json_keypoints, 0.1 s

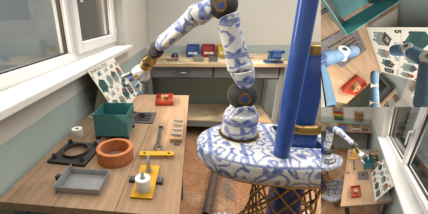R 549 -182 186, 53 -30 -79, 48 -66 57, 60, tips 0 -37 139, 33 19 140, -33 19 140. Base. Camera 251 930 523, 13 -92 -36, -99 -13 -2
{"arm": {"points": [484.7, -146.9, 280.9, 529.6, -156.2, 163.1, 568.1, -208.7, 208.8], "thumb": [0.0, -37.3, 139.1], "index": [33.1, 18.5, 139.7], "middle": [-32.8, 19.4, 139.8]}, "base": [0.0, 0.0, 0.000]}

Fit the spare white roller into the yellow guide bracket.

{"arm": {"points": [510.1, -91.4, 282.0, 553.2, -104.5, 163.9, 596.2, -151.4, 211.6], "index": [33.0, 18.5, 139.8], "middle": [-32.7, 19.4, 139.9]}, "base": [0.0, 0.2, 0.000]}
